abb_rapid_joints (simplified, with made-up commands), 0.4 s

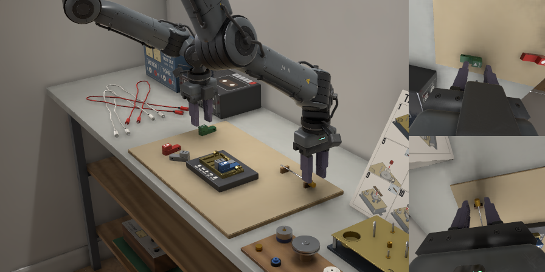R joints 15 11 -19 51 -30 -58 -48, 440 -229 56, 0 0 -100, -100 0 0, 35. L joints 4 12 -17 65 -28 -62 -42, 388 224 60, 0 0 -100, -100 -10 0, 38. Torso joints 786. Base. Camera -456 -1271 807, 45 79 -42, 86 -51 -5
T_ROB_R: MoveAbsJ [15.0,10.9,-19.3,50.5,-29.6,-58.0,-47.8], v10, fine, tool0;
T_ROB_R: g_MoveTo 34.5;
T_ROB_L: MoveAbsJ [4.1,12.1,-17.0,64.7,-28.2,-62.4,-42.4], v10, fine, tool0;
T_ROB_L: g_MoveTo 37.8;
Set_torso [786.2];
Set_base [0.0,0.0,0.0];

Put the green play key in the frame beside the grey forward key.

T_ROB_L: MoveAbsJ [6.0,11.9,-19.2,59.4,-25.8,-58.9,-43.6], v60, fine, tool0;
Set_base [-0.1,0.0,0.0];
